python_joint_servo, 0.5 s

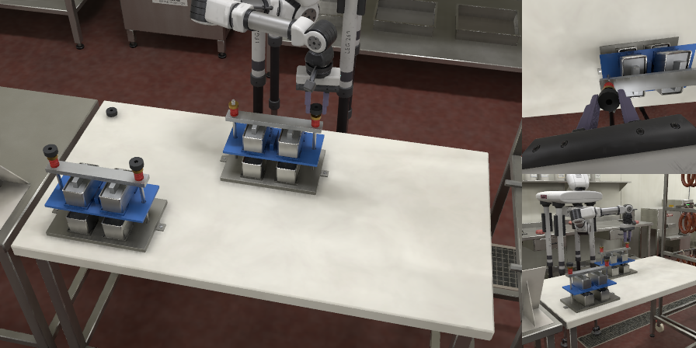R joints 43 111 -77 112 -66 94 65, 649 127 1037, 0 0 -100, 12 -99 0, 33. Torso joints 607. Base. Camera 2047 301 2140, -70 -17 -69, -22 98 -1
arm.servo_j([0.756, 1.935, -1.342, 1.955, -1.149, 1.633, 1.135])
arm.gripper.move(0.033)
torso.move(0.607)
base.move(0.000, 0.000, 0.000)

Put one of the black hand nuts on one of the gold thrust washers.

arm.servo_j([0.758, 1.942, -1.347, 1.953, -1.144, 1.628, 2.219])
arm.gripper.move(0.023)
torso.move(0.606)
